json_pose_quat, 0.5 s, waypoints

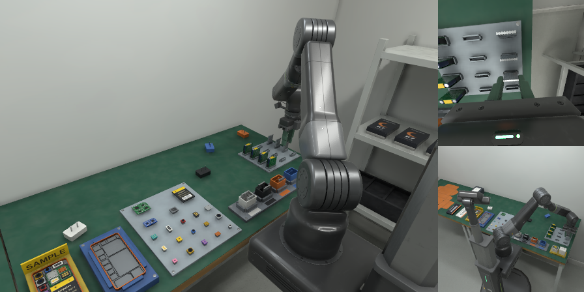R 456 -440 61, 0 0 -100, 0 -100 0, 32. Base. Camera -154 569 643, 63 -61 -48, -66 -74 6
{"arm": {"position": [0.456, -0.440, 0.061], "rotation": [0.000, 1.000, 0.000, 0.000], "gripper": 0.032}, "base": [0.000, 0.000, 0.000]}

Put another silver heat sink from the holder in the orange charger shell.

{"arm": {"position": [0.456, -0.439, 0.071], "rotation": [0.000, 1.000, 0.000, -0.001], "gripper": 0.022}}
